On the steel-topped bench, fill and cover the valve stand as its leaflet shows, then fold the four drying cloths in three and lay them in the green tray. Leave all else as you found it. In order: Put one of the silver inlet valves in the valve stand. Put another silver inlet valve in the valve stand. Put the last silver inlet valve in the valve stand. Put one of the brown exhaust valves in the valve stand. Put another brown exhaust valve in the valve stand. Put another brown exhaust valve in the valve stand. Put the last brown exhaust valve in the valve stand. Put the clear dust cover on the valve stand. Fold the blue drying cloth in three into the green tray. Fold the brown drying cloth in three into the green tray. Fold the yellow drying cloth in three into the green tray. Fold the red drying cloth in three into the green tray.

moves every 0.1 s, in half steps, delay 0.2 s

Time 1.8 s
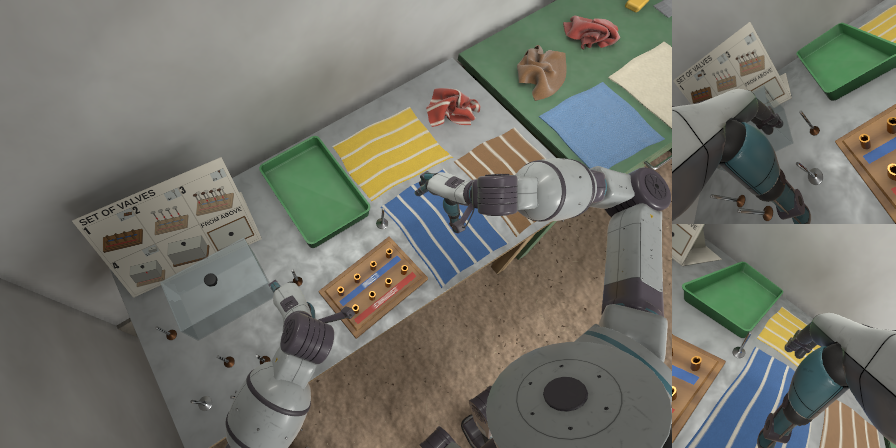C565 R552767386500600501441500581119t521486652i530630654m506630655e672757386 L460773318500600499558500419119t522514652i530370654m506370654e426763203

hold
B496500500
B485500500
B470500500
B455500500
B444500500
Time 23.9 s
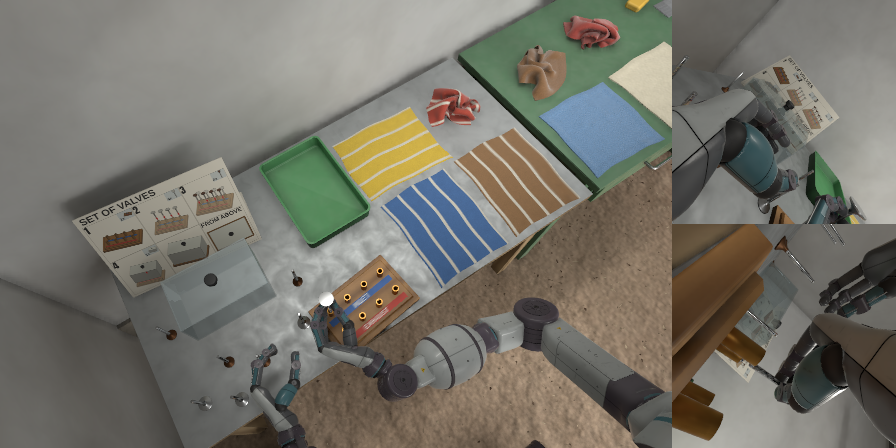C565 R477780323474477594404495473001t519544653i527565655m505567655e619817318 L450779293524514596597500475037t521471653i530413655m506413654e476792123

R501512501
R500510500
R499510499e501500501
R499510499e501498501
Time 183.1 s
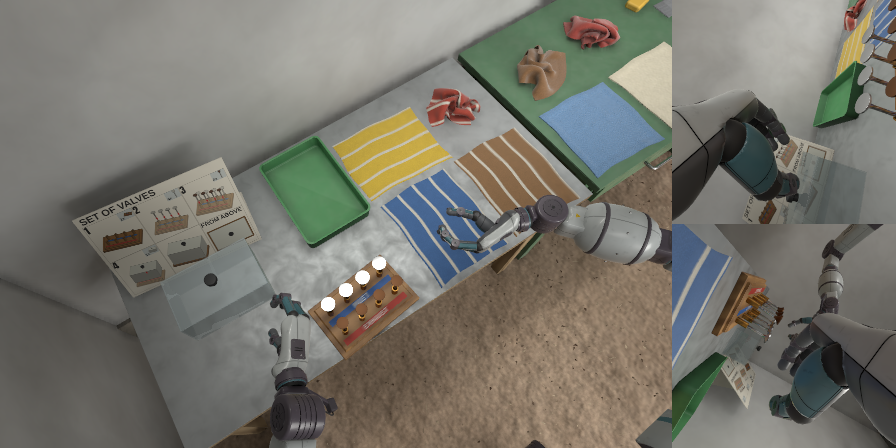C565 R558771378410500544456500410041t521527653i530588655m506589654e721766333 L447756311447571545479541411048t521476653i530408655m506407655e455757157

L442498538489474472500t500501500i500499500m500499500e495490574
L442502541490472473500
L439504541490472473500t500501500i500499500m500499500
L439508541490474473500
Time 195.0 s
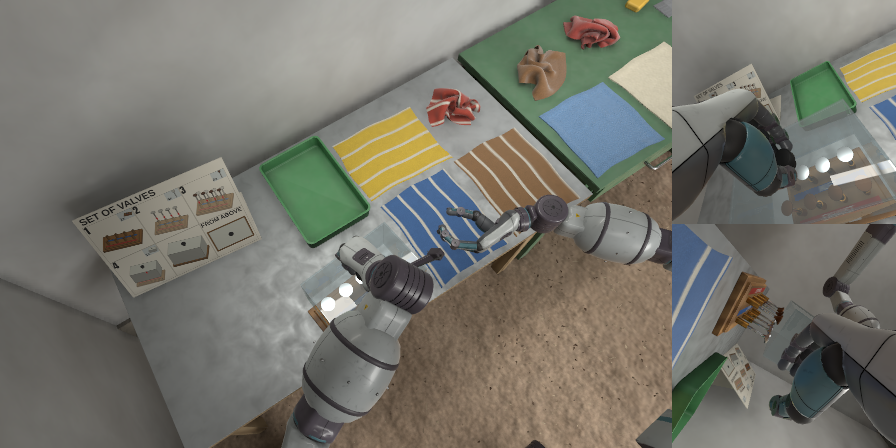C565 R558771378410500544456500410041t521527653i530588655m506589654e721766333 L500741333500600500569500427023t521466653i531423655m506422655e464731222

L501532499
L501534499499500499500e496514493
L500532500
L500532500
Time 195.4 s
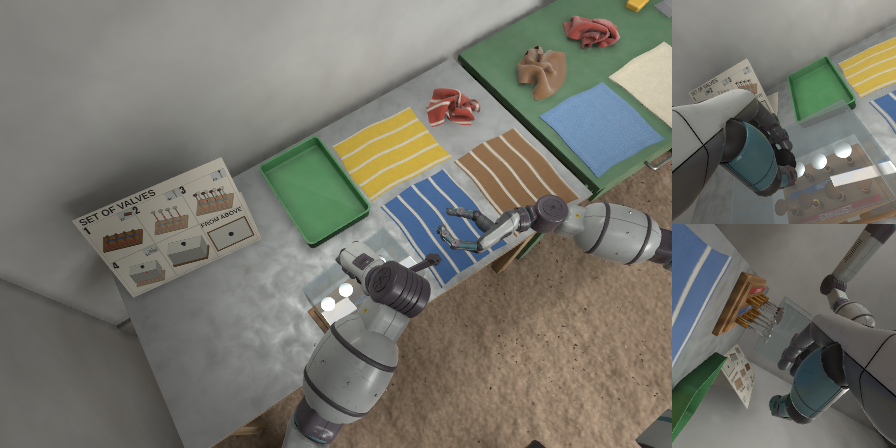C565 R558771378410500544456500410041t521527653i530588655m506589654e721766333 L500749333500600500569500427023t521466653i531423655m506422655e463736221

L500534500
L500534500
L500534500
L500532500
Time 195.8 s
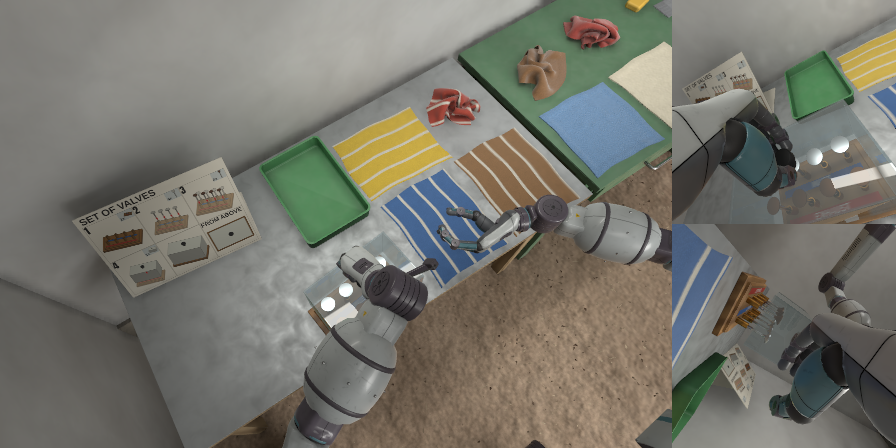C565 R558771378410500544456500410041t521527653i530588655m506589654e721766333 L500757333501600500569499427023t521466653i531423655m506422655e462740220

L500528500
L500522500e497508494
L501516499e497504494
L500510497e499504496
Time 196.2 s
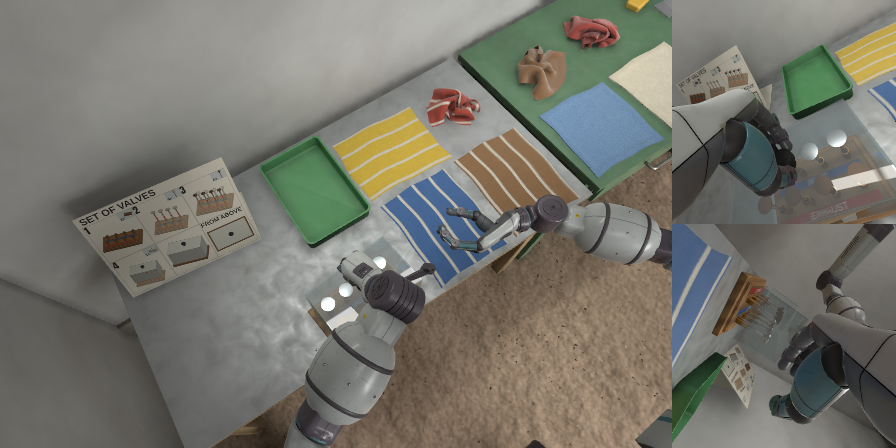C565 R558771378410500544456500410041t521527653i530588655m506589654e721766333 L500763334501600500569499427023t521466653i531423655m506422655e462743219

L501502499e500502500
hold
hold
hold
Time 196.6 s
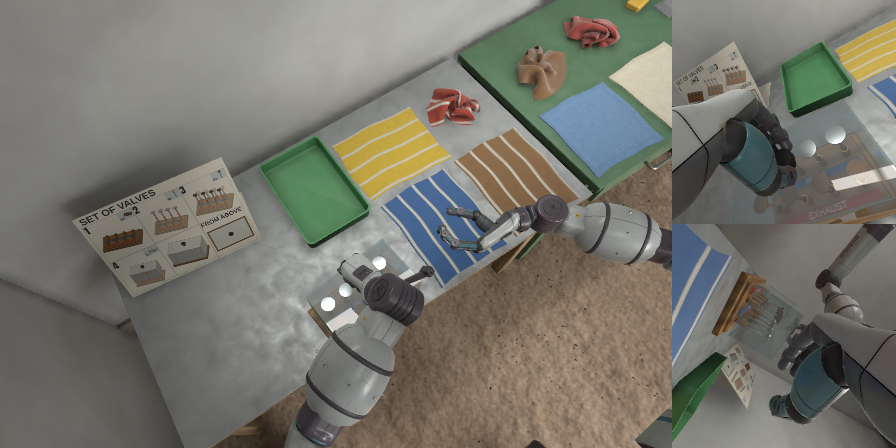C565 R558771378410500544456500410041t521527653i530588655m506589654e721767333 L500766333501600500569499427023t521466653i531423655m506422655e462744218

L500496500
hold
L500498500
L500502500
L499504499500498500500
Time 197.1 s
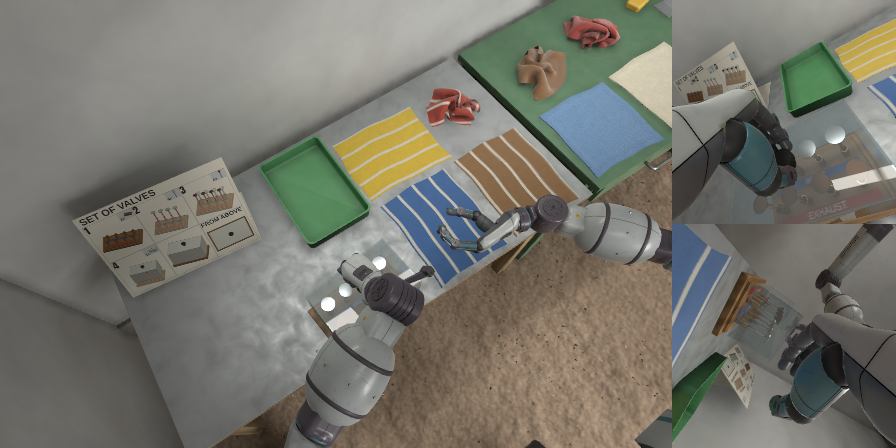C565 R558771378410500544456500410041t521527653i530588655m506589654e721766333 L500766334501600500569499427023t521466653i531423655m506422655e462744218

L499504499
L499504499
L501504499
L501506499
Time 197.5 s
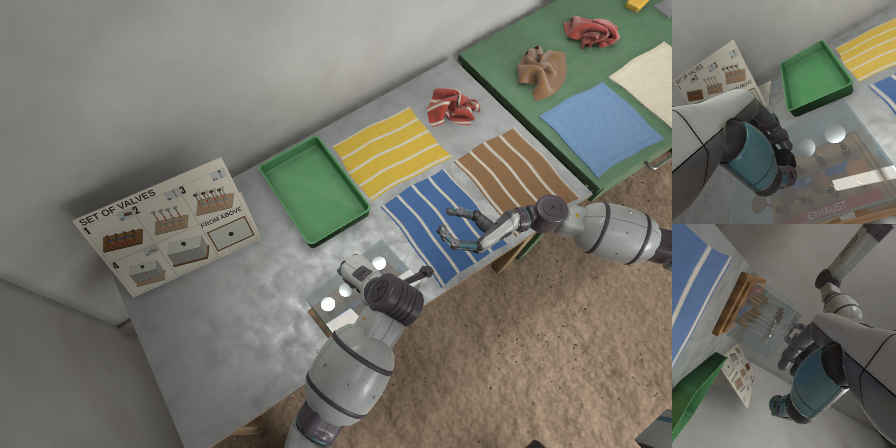C565 R558771378410500544456500410041t521527653i530588655m506589654e721766333 L500768333501600500569499428023t521466653i531423655m506422655e462745218

L500504500501498501500
L500504500
L500504500
L500504500
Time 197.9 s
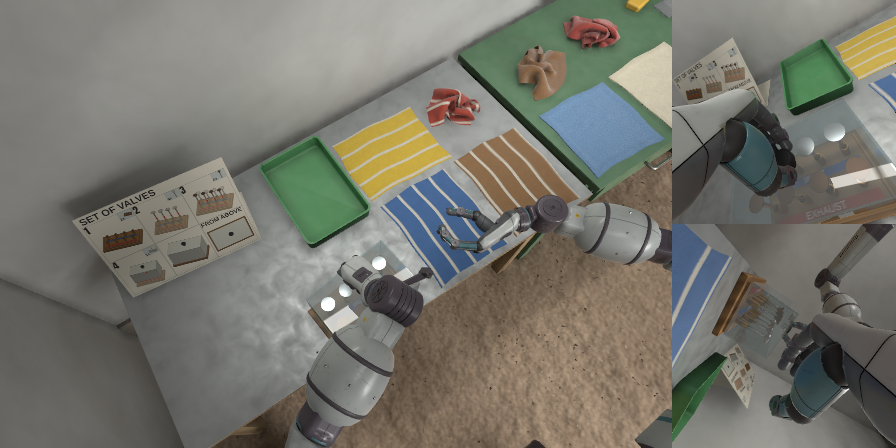C565 R558771378410500544456500410041t521527653i530588655m506589654e721766333 L500770333500600500570500428023t521466653i531423655m506422655e462746218

L499506499
L499506499
L500506500
L500496500
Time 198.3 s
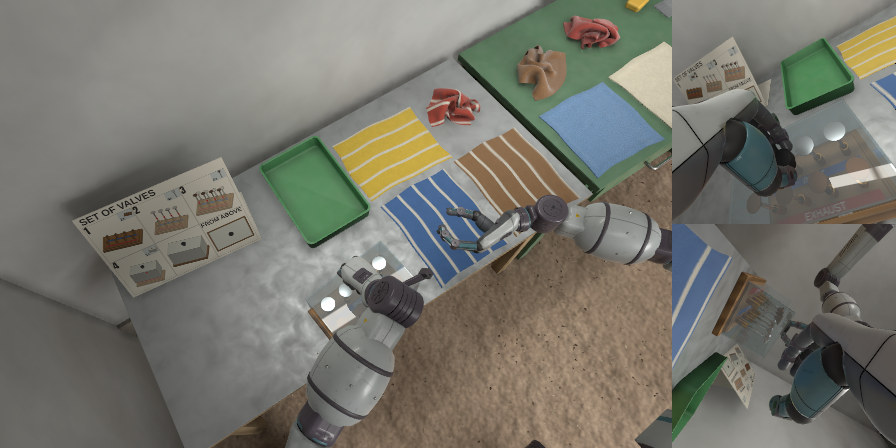C565 R558771378410500544456500410041t521527653i530588655m506589654e721766333 L500771333500600500570500428023t521467653i531423655m506423654e462747217

hold
hold
hold
hold
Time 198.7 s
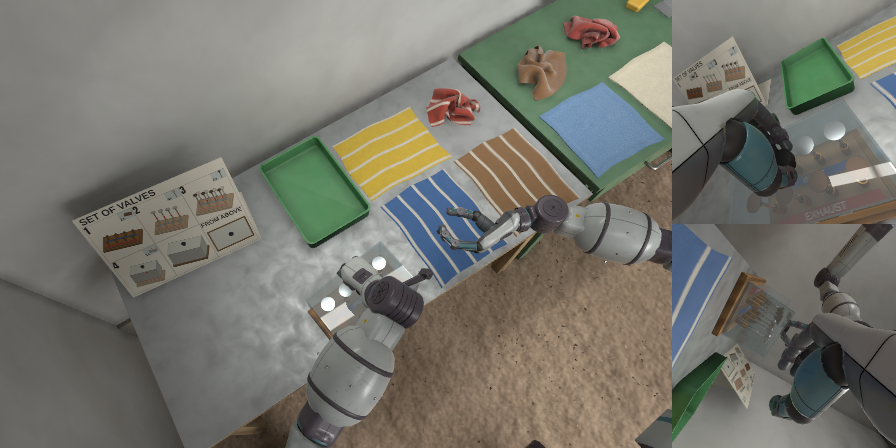C565 R558771378410500544456500410041t521527653i530588655m506589654e721767333 L500771333500600500570500429023t521467653i531423655m506423654e462747218

hold
hold
L500498500
hold
L500500500
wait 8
L500496500
hold
hold
hold
hold
hold
hold
hold
L500500500t502482495i499514495m501504498
Lt501495499i500504499m500501500
Lt500501500i500499500m500499500
hold
Li500499500m500499500
Lt500501500i500499500m500499500
Lt500503500i500497500m500496500
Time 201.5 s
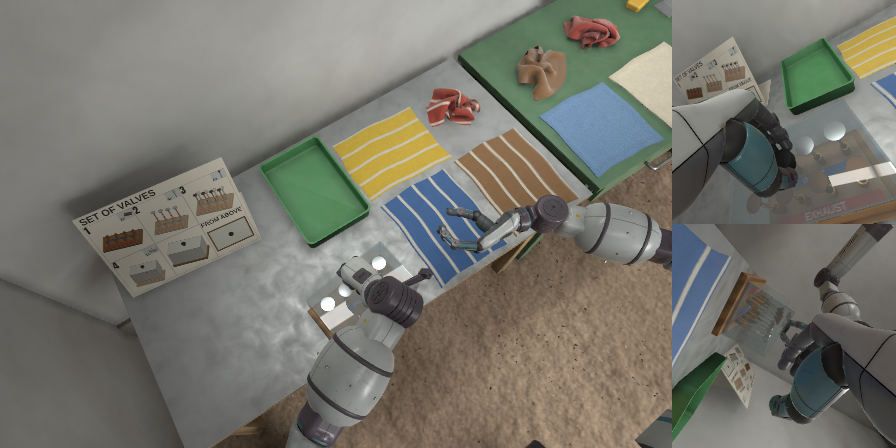C565 R558771378410500544456500410041t521527653i530588655m506589654e721766333 L500771334500600500570500429028t521469653i531421655m506421655e462747218

Lt500507500i499490500m500490500
Lt500508500i499487500m500488500
Lt500505500i499491500m500492500
Lt500501500
Lt500499500
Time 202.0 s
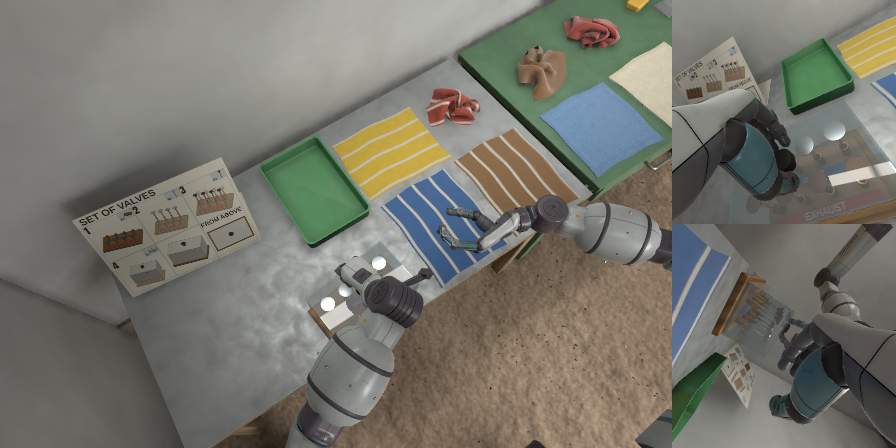C565 R558771378410500544456500410041t521527653i530588655m506589654e721766333 L500771334500600500570500429046t521476653i530409655m506410655e462747218

L500498500t500498500
L501494499t500499500
L501486499
L500474500
L500464500
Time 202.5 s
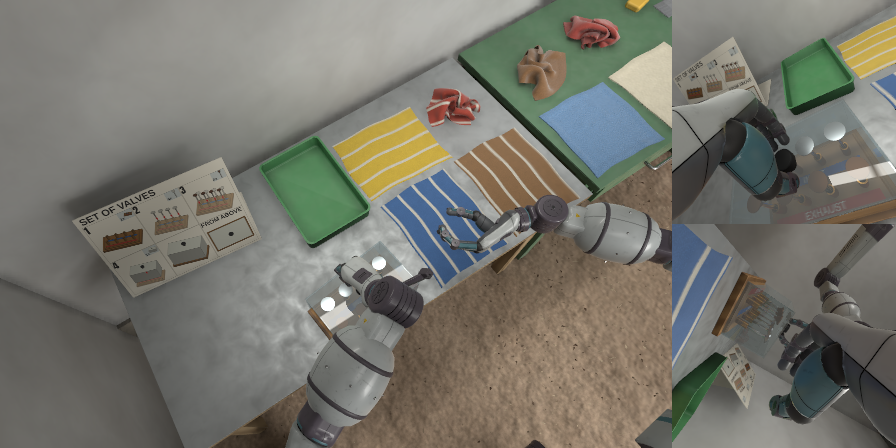C565 R558771378410500544456500410041t521527653i530588655m506589654e721766333 L500770333500600500570500429045t521475653i530409655m506409655e462746218

L500456500
L500454500
L500458500
L500470500
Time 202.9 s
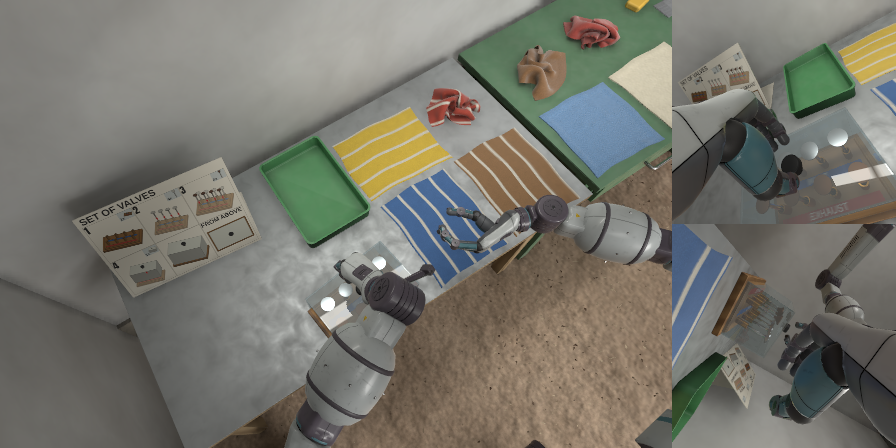C565 R558771378410500544456500410041t521527653i530588655m506589654e721766333 L500762333500600500570500429045t521475653i530409655m506409655e462743219

L500484500e500484500
hold
hold
hold
